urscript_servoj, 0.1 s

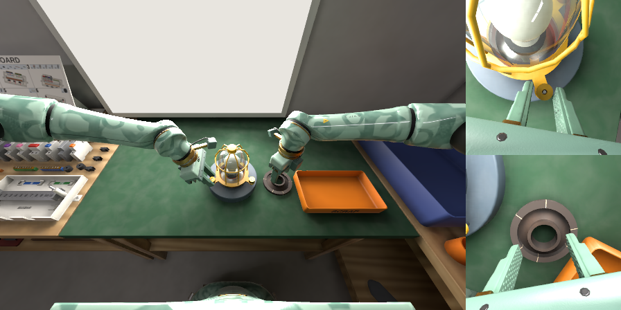R joints 102 36 -113 103 -117 82 4, 478 -170 60, 1 -1 -100, 65 -76 1, 60. L joints 107 34 -122 108 -92 44 -36, 453 76 69, 0 -43 -90, -100 0 0, 29. Torso joints 293. Base. Head 0 49. Camera 162 0 526, 66 0 -75, 0 -100 0
servoj([1.7751, 0.6312, -1.9648, 1.8009, -2.0442, 1.4367, 0.0620]) # right
rq_move(115) # right
servoj([1.8748, 0.5986, -2.1365, 1.8902, -1.6051, 0.7687, -0.6345]) # left
rq_move(189) # left
set_torso([0.293])
set_base([0.000, 0.000, 0.0000])
set_head([-0.0011, 0.8510])

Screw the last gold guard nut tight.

servoj([1.7716, 0.6303, -1.9656, 1.7973, -2.0443, 1.4341, 0.0608]) # right
servoj([1.8750, 0.6163, -2.1440, 2.0065, -1.9738, 0.7449, 0.0243]) # left
set_torso([0.294])
set_base([0.000, 0.000, -0.0003])
